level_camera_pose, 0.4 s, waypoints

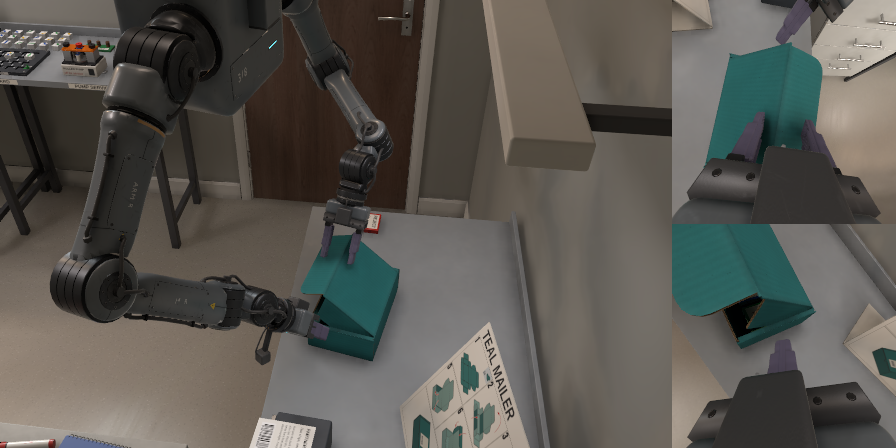R -26 1059 901, 60 74 31, 75 -38 -54, 0. L 9 997 1079, -21 84 -50, -95 -5 31, 54. Base. Camera 1169, 0 64 77, 100 0 0
R493765475560574531575462446000 L502749520479584450405495531054 B500500500

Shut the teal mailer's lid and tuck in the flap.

R502771479544583535589465470000 L502750520482584448405499531054
